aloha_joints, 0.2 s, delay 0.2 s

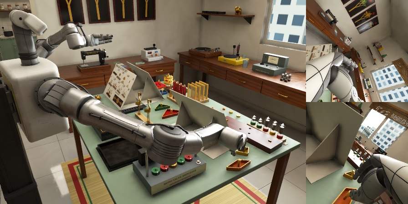R joints 39 70 -53 76 88 -18 -9, 728 -542 114, 30 8 -95, 92 24 31, 27, tips 15 29 134, 24 72 135, 6 72 136, -11 73 131. L joints 55 81 -16 140 -146 90 -8, 565 282 586, 90 -42 8, -43 -88 22, 104, tips 9 10 133, 25 -112 135, 7 -113 135, -11 -113 131. Torso joints 800. Base. Camera -147 -994 784, 58 71 -41, 77 -64 -2
[0.953, 1.406, -0.275, 2.445, -2.550, 1.574, -0.140, 1.00, 0.009, 0.010, 0.133, 0.025, -0.112, 0.135, 0.007, -0.113, 0.135, -0.011, -0.113, 0.131, 0.673, 1.220, -0.923, 1.327, 1.542, -0.312, -0.150, 0.26, 0.015, 0.029, 0.134, 0.024, 0.072, 0.135, 0.006, 0.072, 0.136, -0.011, 0.073, 0.131, 0.800, 0.000, 0.000, 0.000]

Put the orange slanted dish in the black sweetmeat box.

[0.952, 1.407, -0.274, 2.446, -2.549, 1.574, -0.140, 1.00, 0.009, 0.010, 0.133, 0.025, -0.112, 0.135, 0.007, -0.113, 0.135, -0.011, -0.113, 0.131, 0.584, 1.040, -0.793, 1.209, 0.807, -0.336, 0.512, 0.26, 0.015, 0.029, 0.134, 0.024, 0.073, 0.135, 0.006, 0.073, 0.135, -0.011, 0.073, 0.131, 0.800, 0.000, 0.000, 0.000]
